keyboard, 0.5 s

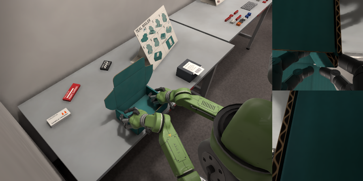R 81 861 758, -50 63 60, -73 7 -68, 4, tips 18 -11 146, 18 9 142, -18 8 143, -18 -12 146. L -73 817 578, -62 57 54, -64 2 -76, 18, tips 19 14 146, 18 -20 146, -18 -14 144, -18 11 144. Base. Camera 893, -2 73 68, 100 2 0

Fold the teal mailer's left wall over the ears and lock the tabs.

R> x4 index 0 1 1 ring 0 1 0 L> a6 f24 w3 k3 l1 z3 thumb 1 2 0 index 0 -1 0 middle 0 -2 1 ring 0 2 1
